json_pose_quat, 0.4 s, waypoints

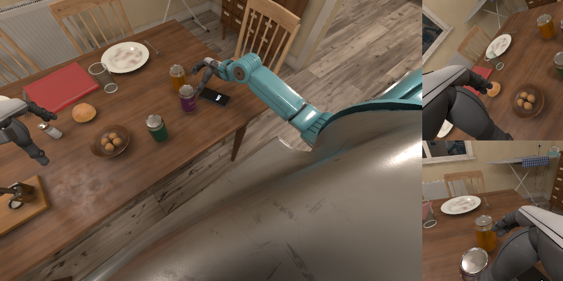R 544 -296 166, 35 62 -71, 87 -49 0, 90, tips 15 -6 124, 21 99 125, 4 100 125. L 480 140 298, 0 0 -100, -94 34 0, 96, tips 15 12 123, 21 -106 124, 4 -106 125. Camera 102 -39 647, 38 -28 -88, -60 -80 0
{"right": {"position": [0.544, -0.296, 0.166], "rotation": [0.193, -0.798, -0.465, -0.332], "gripper": 0.090, "thumb": [0.015, -0.006, 0.124], "index": [0.021, 0.099, 0.125], "middle": [0.004, 0.100, 0.125]}, "left": {"position": [0.480, 0.140, 0.298], "rotation": [0.001, 0.574, -0.819, -0.001], "gripper": 0.096, "thumb": [0.015, 0.012, 0.123], "index": [0.021, -0.106, 0.124], "middle": [0.004, -0.106, 0.125]}}

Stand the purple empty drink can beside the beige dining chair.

{"right": {"position": [0.550, -0.286, 0.136], "rotation": [0.191, -0.800, -0.461, -0.333], "gripper": 0.083, "thumb": [0.015, -0.003, 0.125], "index": [0.021, 0.096, 0.125], "middle": [0.004, 0.098, 0.125]}}
